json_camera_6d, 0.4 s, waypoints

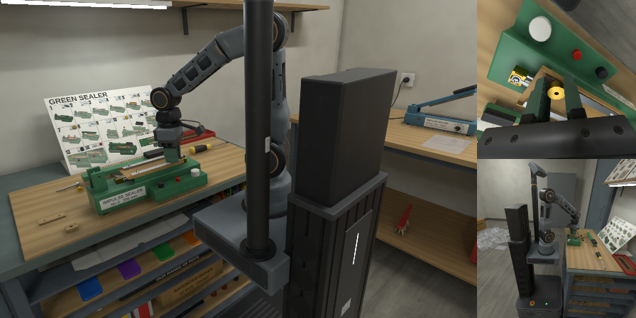R -206 -7 925, 2 92 39, -7 39 -92, 22. Base. Camera 467, -2 -92 -39
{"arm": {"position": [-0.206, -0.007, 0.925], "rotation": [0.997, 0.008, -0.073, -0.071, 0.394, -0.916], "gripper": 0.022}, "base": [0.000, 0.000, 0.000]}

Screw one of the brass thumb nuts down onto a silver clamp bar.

{"arm": {"position": [-0.206, -0.007, 0.925], "rotation": [0.997, 0.008, -0.073, -0.070, 0.394, -0.916], "gripper": 0.037}, "base": [0.000, 0.000, 0.000]}
